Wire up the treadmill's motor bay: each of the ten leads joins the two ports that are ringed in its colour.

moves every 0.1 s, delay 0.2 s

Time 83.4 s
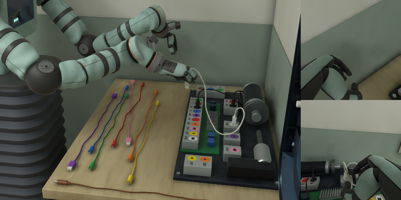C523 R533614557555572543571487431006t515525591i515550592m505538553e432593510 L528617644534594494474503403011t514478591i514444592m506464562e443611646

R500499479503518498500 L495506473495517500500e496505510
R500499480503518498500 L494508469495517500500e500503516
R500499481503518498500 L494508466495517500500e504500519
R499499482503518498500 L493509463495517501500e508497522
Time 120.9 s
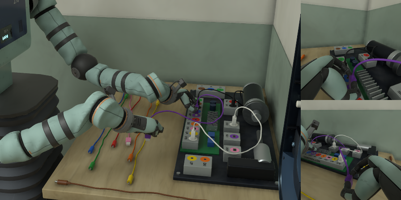C523 R502633511512574566599499483005t515526590i515550592m505538553e405623470 L542641566573567491486503401005t515474591i515450592m506463553e448613591

L499502500501499499500t503479487i505521485
L499505500502498498500t504473481i506525478
L499506500t504472480i507526477
L500506500t503471479i507527476
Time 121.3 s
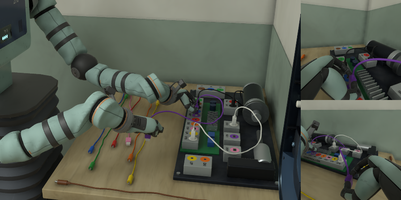C523 R502633511512574566599499483005t515526590i515550592m505538553e405623470 L542641566574567493487504401005t516474591i515450592m506463553e448613590

L500506500
L500505500
L500504500t502472478
Le498500496
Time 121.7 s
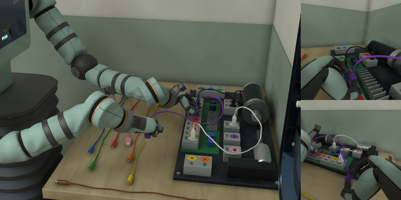C523 R502633511512574566599499483005t515526590i515550592m505538553e405623470 L542643566575566494488505401004t517473591i515450592m506463553e448612590

hold
hold
hold
L499500500t500484491i503517490
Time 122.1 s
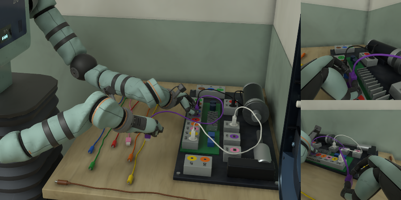C523 R502633511512574567599499483005t515526590i515550592m505538553e405623470 L542643566575566494487505401004t518473591i515449592m506463553e448613589

L499498501t500501500i500501500
Li500499500
L500498500t500502500i500498500
L500496500500500506500t500502500i500497500e507495500
L499494500501501512500t500503500i500497500e510492498
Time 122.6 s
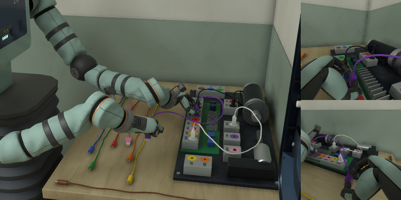C523 R502633511512574567599499483005t515526590i515550592m505538553e405623470 L542643566575566494488505401006t518474591i515449593m506463553e447613589

L500493500501501515500t499504499i499496499m500501504e512490496
L500493501501501516500t498502499i499498499m500501506e514487496
L500493501501501516500t497500500m500501506e514487494
L500492500501500515500m500500505e514485493
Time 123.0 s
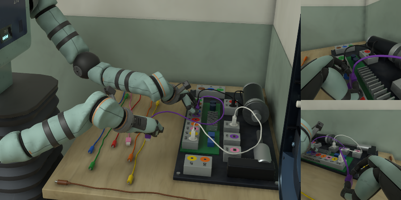C523 R502633511512574566599499483005t515526590i515550592m505538553e405623470 L542642566561579494486504401011t517478591i515445592m506463555e452609588

L500493501501500515500m500500504e516483494
L500493501501501515500e516481493
L500493501501501515500e516479492
L500493501501501514500e515479492
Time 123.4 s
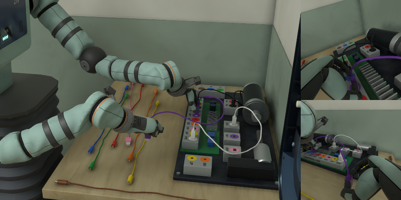C523 R502633511512574567599499483005t515526590i515550592m505538553e405623470 L542640566542591495484502401010t515477591i514444592m506464561e458602586

L499495501500500509500
L498497500500500503500
hold
hold
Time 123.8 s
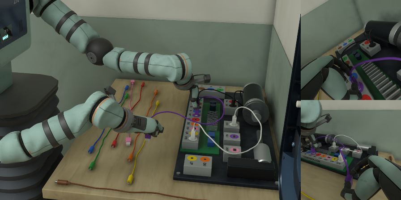C523 R502633511512574567599499483005t515526590i515550592m505538553e405623470 L542639566526597496484500401010t515477591i514444592m506464562e462597584

L501498501t500497500i500503500
L502498501t500495500i501505500
L501498501i501505500
Li501505500
